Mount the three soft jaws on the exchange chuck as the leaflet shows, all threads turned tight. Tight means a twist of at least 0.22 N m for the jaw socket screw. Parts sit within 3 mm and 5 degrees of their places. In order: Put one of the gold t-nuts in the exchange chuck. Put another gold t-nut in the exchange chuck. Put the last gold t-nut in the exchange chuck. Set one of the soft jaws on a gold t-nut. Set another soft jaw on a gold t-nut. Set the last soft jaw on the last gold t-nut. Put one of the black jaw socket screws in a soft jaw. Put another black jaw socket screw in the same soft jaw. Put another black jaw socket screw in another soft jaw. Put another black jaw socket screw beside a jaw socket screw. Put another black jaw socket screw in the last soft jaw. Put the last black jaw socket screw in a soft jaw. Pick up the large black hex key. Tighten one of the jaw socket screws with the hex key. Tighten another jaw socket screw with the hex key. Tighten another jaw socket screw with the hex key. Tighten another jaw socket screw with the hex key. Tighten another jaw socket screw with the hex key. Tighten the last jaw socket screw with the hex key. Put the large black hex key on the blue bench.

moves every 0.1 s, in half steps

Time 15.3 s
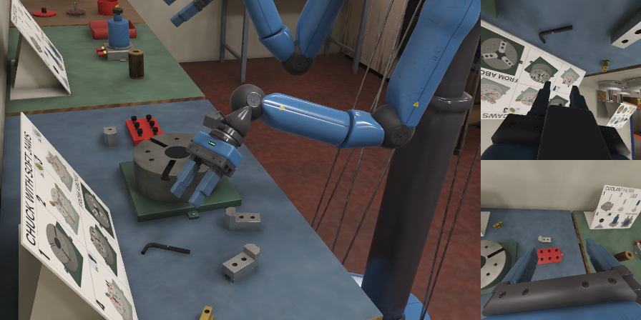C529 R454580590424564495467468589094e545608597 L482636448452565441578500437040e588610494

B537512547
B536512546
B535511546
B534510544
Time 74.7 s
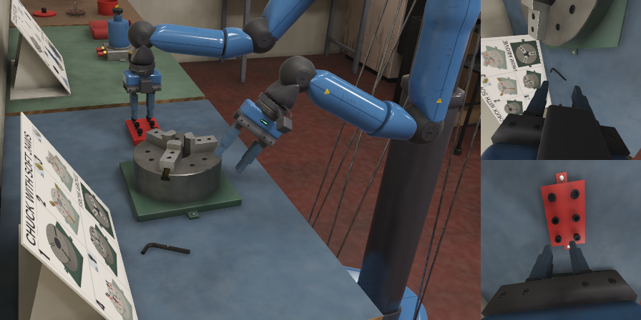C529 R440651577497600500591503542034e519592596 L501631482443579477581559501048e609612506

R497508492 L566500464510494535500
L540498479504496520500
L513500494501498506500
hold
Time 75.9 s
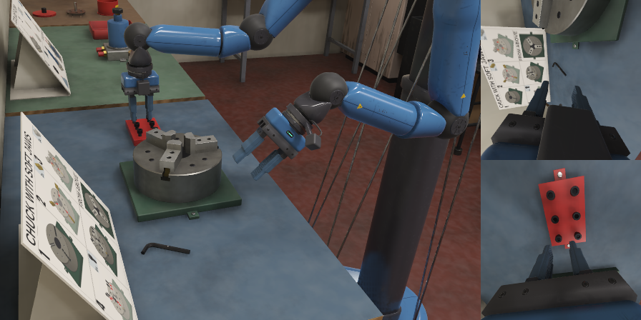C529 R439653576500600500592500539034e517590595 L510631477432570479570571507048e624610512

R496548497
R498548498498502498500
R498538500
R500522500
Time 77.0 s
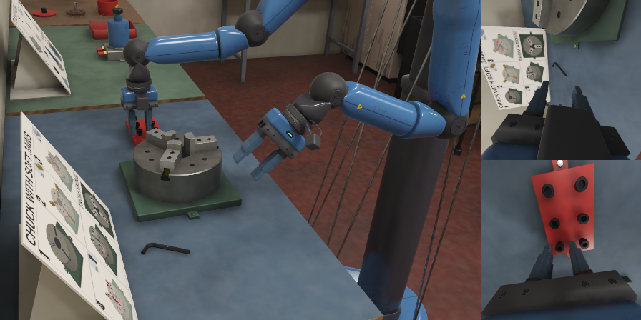C529 R439663575501600499593500538034e514588594 L510631476432570479570571507048e624610512

R500498500
hold
hold
hold
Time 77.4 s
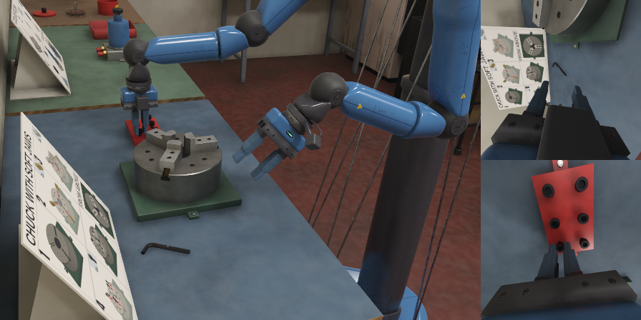C529 R438663575501600499593500538015e514588594 L510631476432570479570571507048e624610512

R500486500
R500462500
R506442485500502502500
R517430460499508504500
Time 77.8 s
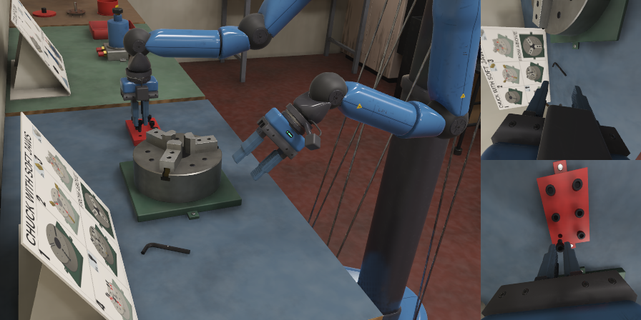C529 R439653573499600499593501536015e516589594 L510631477432570479570571507048e624610512

R530430432495516505500
R536434413493520505500
R541436404493520505500
R540436400493520505500
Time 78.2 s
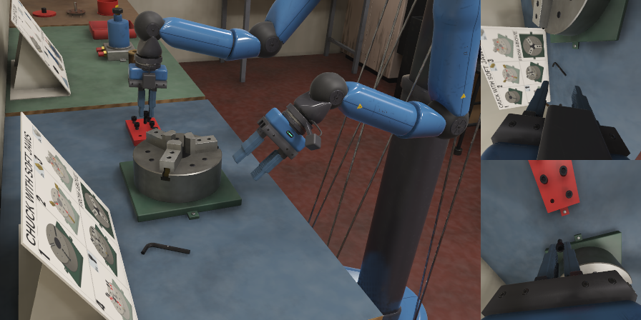C529 R447638554494600495597507522015e523593589 L510631476432570479570571507048e624610512

R540438402491522505500
R538438403491522505500
R538438403490520503500
R538436403490520503500
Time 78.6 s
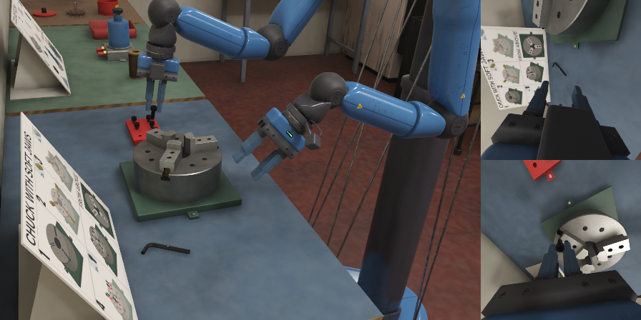C529 R456625532488599489599512505015e526593580 L510631477432570479570571507048e624610512

R540440402490520503500
R542446400490522503500
R541480408500520496500
R537532423510518485500
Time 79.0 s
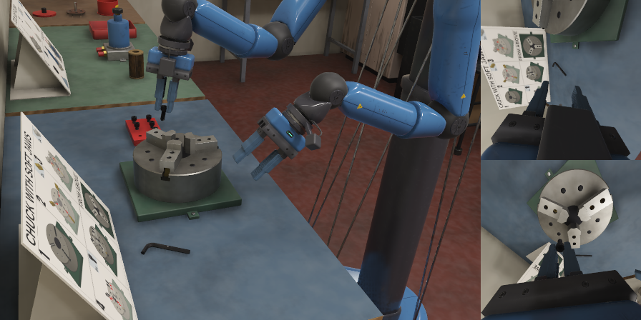C529 R465618511488599489599511489015e528588569 L510631476432570479570571507048e624610512

R529558444514514480500
R519556472512506482500
R509542489509502489500
R506524497505502493500
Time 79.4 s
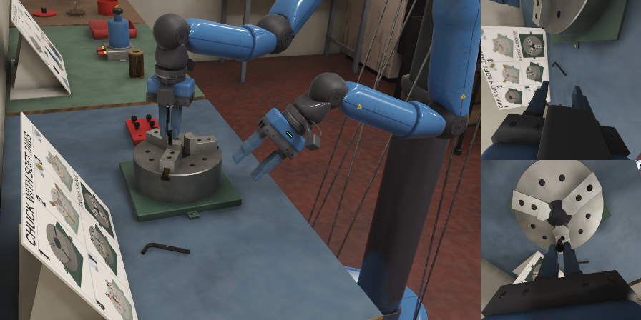C529 R468628505498600498599501485015e526582562 L510631476432570479570571507048e624610512

R504512500
R502506500502500498500
hold
hold
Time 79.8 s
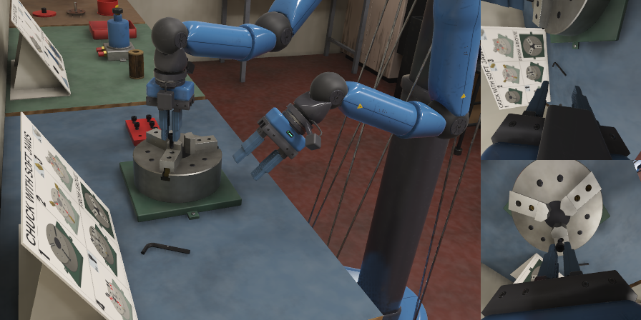C529 R469630505500600500599499484015e525580561 L510631476432570479570571507048e624610512

hold
hold
hold
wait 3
R502500500
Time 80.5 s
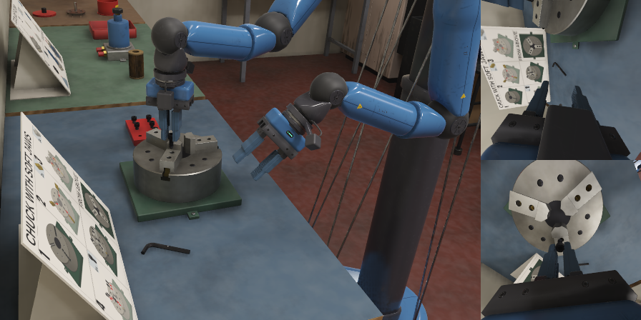C529 R469630505500600500599500484015e525580561 L510631476432570479570571507048e624610512

hold
hold
hold
R501506496
R503516494
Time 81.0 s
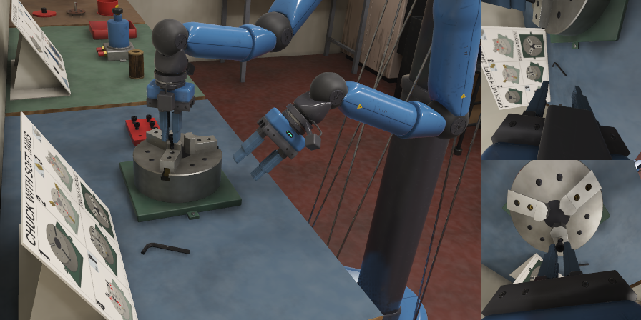C529 R469631504501600500599499484015e525580561 L510631477432570479570571507048e624610512

R501520494500498502500
R500522498
R500524500
R502524502
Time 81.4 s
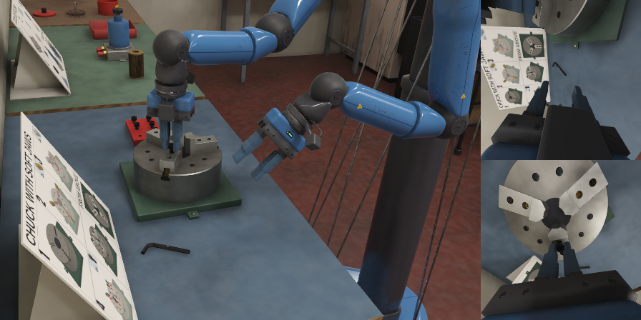C529 R469637504500600500599500485015e526581560 L510631476432570479570571507048e624610512

R502514500
hold
R500500500
hold
R500500500500500500519
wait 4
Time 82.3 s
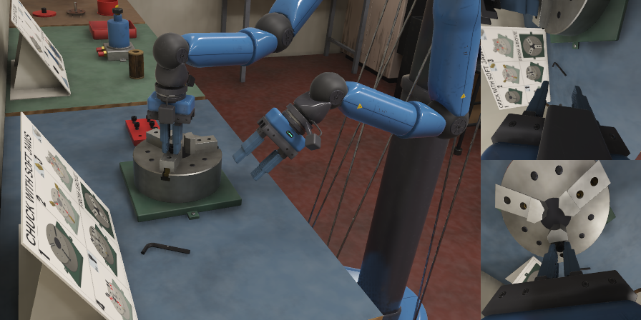C529 R469638504500600500599500485015e526581561 L510631477432570479570571507048e624610512

hold
hold
hold
R500496502
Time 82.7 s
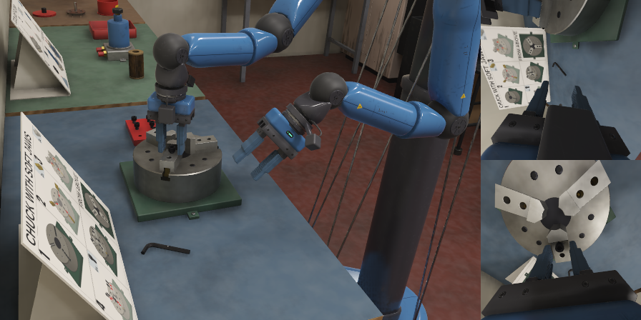C529 R469638504500600500599500485034e526581560 L510631476432570479570571507048e624610512

R499476504500502500500
R496456517500504500500
R486460552500510500500
R476476588500516500500
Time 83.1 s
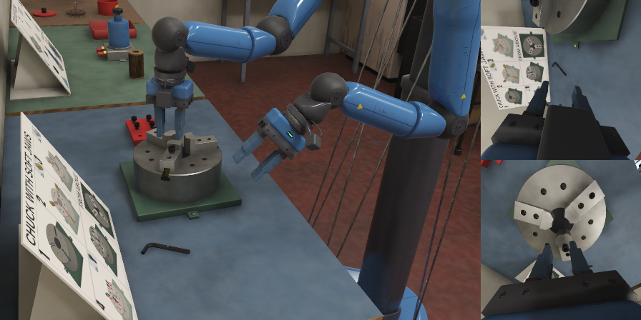C529 R468631509500600500598500481034e526583564 L510631476432570479570571507048e624610512

R471486606500520500500
R469492613500520500500
R469500613500520498500
R471510610502522498500
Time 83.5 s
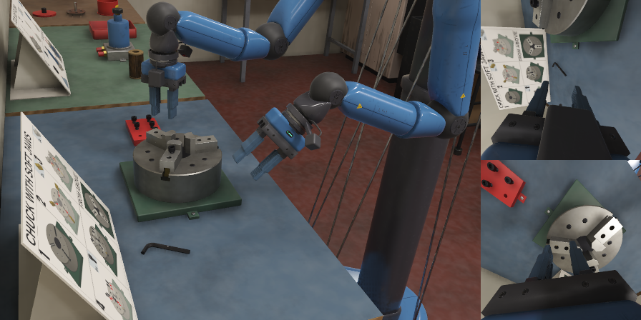C529 R460629536500600499593499464034e526591577 L510631477432570479570571507048e624610512

R471526606502522500500
R472540602502520502500
R474550598500518500500
R473556596500518500500
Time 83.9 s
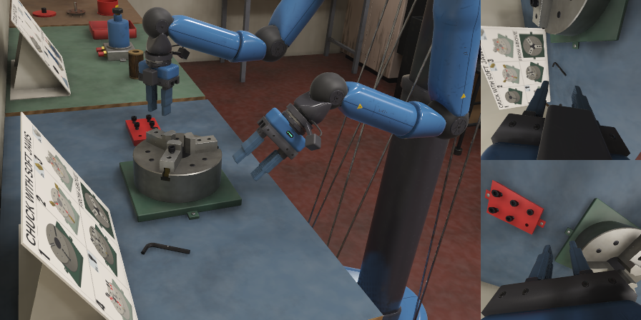C529 R454639559500600499587499450034e526596588 L510631476432570479570571507048e624610512

R475560594500518500500
R477560589500516500500
R479552575502514502500
R485538556502510502500
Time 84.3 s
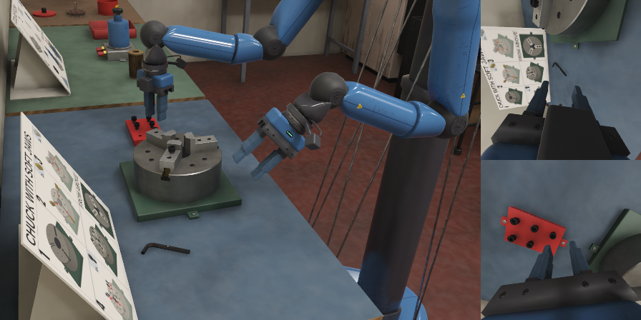C529 R449651577500600500580500441034e527598596 L510631477432570479570571507048e624610512

R492520531500506500500
R497506510
hold
hold
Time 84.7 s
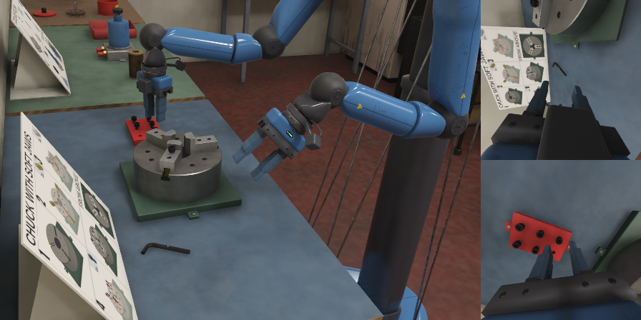C529 R448653580500600499579499439034e526598598 L510631476432570479570571507048e624610512

hold
hold
hold
R498524502
R497546504
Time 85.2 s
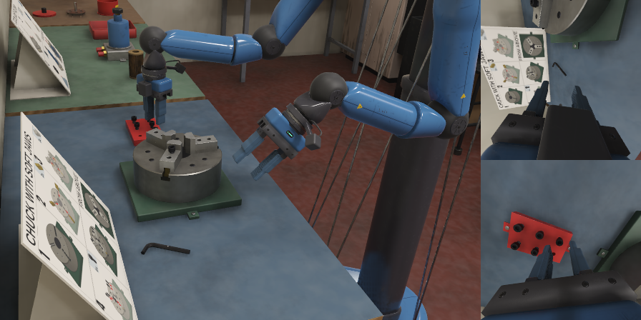C529 R448657580500600499579499439034e526597598 L510631476432570479570571507048e624610512

R497548504
R498538502
R500520500502500502500
hold
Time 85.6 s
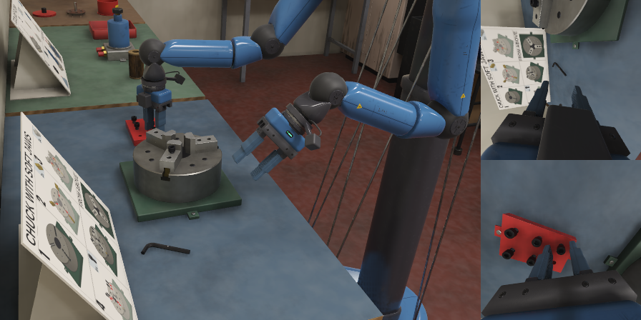C529 R448663580500600500580500439034e526597598 L510631477432570479570571507048e624610512

hold
hold
R500500500500500500466
hold
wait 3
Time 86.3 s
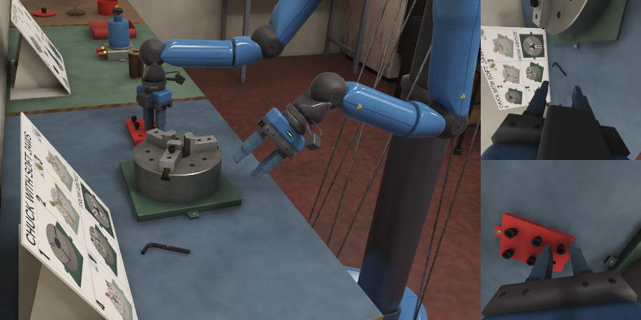C529 R448663580500600500579501439034e526597598 L510631476432570479570571507048e624610512

hold
hold
hold
hold
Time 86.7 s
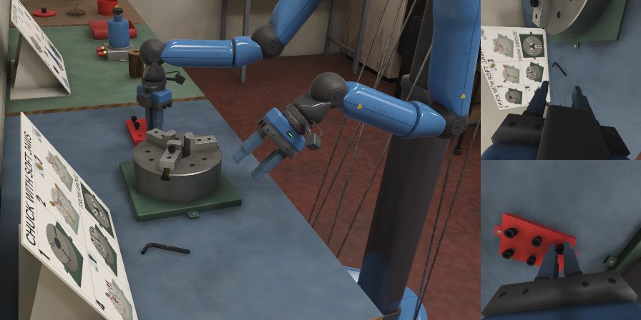C529 R448663580500600500579501439015e526597598 L510631476432570479570571507048e624610512

hold
R500496500
R500474500
R503448494
R510432467500494500500
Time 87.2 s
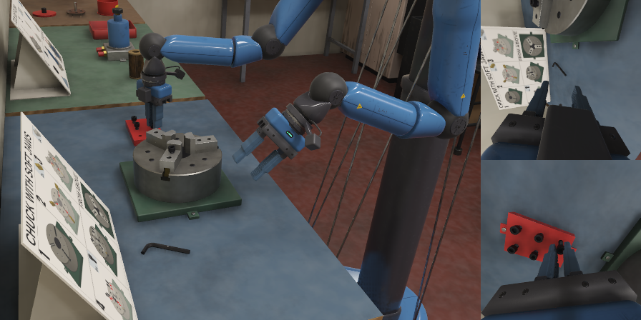C529 R448657580499600500579501439015e526598598 L510631477432570479570571507048e624610512

R518430433500488498500
R523432411500484498500
R526436398500482500500
R527438392500482500500
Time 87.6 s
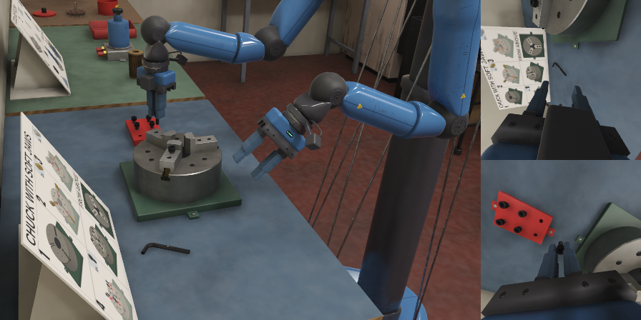C529 R452644565499600500585501447015e526596590 L510631477432570479570571507048e624610512

R529440392500482498500
R527440394498480498500
R527440394498480500500
R527438394500482500500
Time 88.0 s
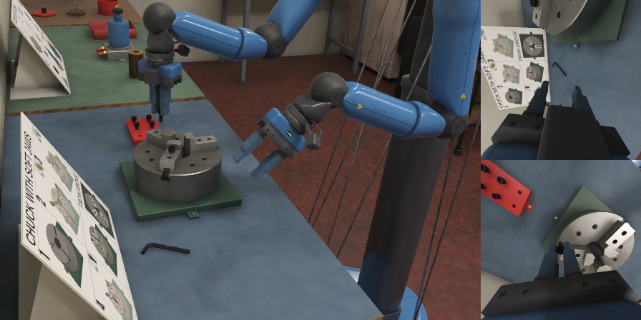C529 R459629538499600500593501462015e525591578 L510631477432570479570571507048e624610512

R529438392500482500500
R529444390500480500500
R529458392500480500500
R526500400498482500500
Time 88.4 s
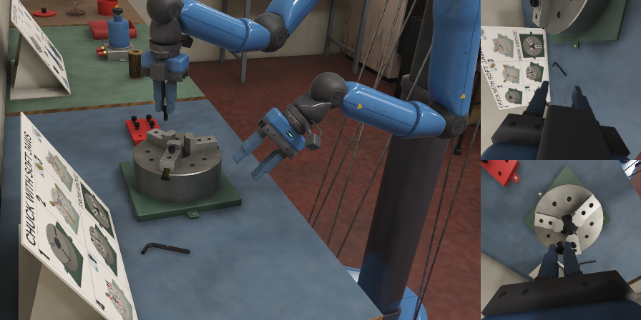C529 R465617513499600501597501476015e523581564 L510631476432570479570571507048e624610512

R522544415498484500500
R514558446498490500500
R505552475498496500500
R503538490
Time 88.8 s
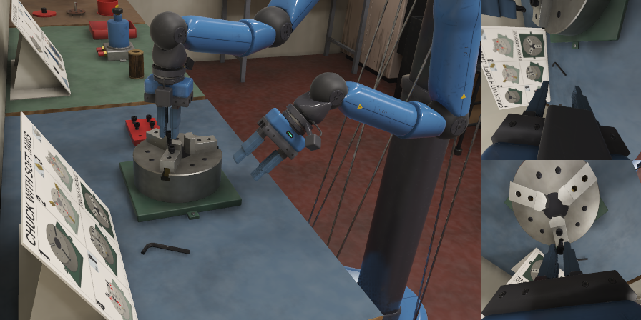C529 R469628500500600500599500484015e524576557 L510631476432570479570571507048e624610512

R501522496
R500510498
R500504500500498500500
hold
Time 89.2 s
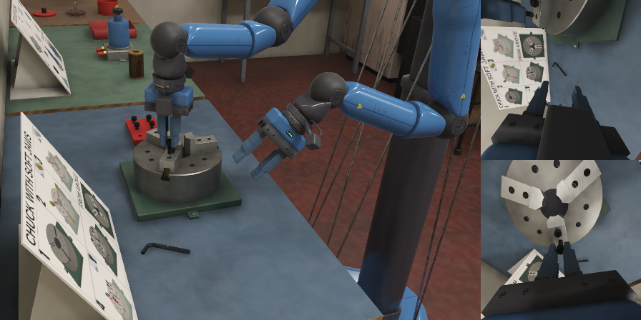C529 R469631499500600500599500485015e524576557 L510631477432570479570571507048e624610512

R500500500500500500500
hold
hold
hold
R500506502
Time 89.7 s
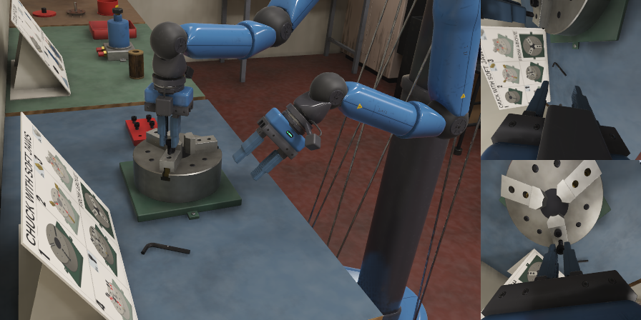C529 R469631499500600500599500485015e524576557 L510631476432570479570571507048e624610512

R500514502
R500520502
R500520502
R500522502
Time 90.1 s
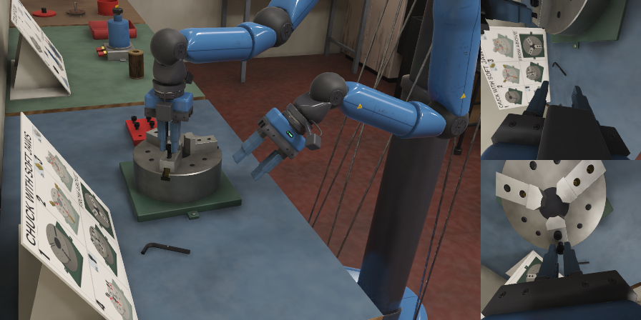C529 R469635499500600500599500485015e524577557 L510631476432570479570571507048e624610512

R500520502
R500512502
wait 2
R500500502500500500519
hold
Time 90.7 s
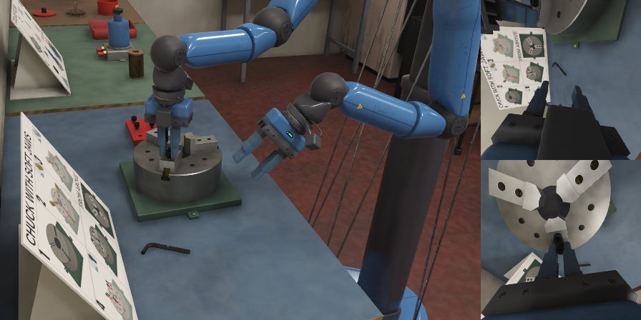C529 R468638499500600499599500485015e524577557 L510631476432570479570571507048e624610512

hold
hold
hold
hold
hold
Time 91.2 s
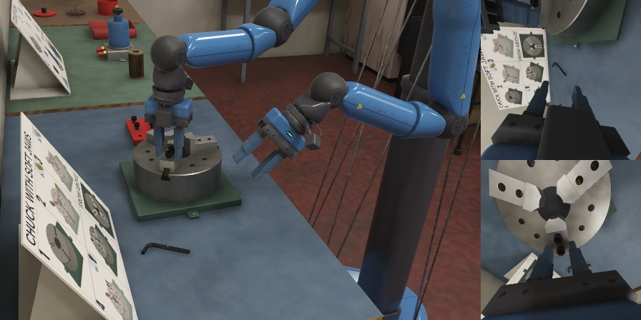C529 R468638500500600500599500485034e524577557 L510631476432570479570571507048e624610512

hold
R500494500
R499474504
R496456515
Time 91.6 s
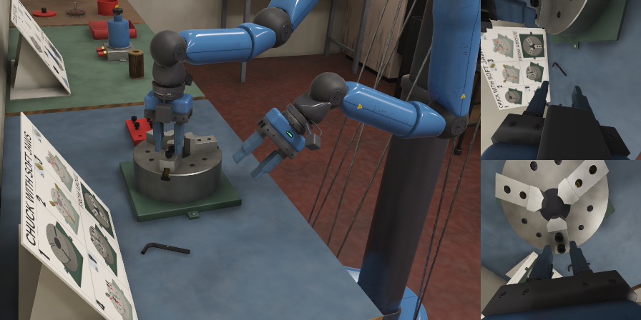C529 R468634501500600500599500485034e524577558 L510631476432570479570571507048e624610512

R482466551
R466484587
R459496606
R457500610
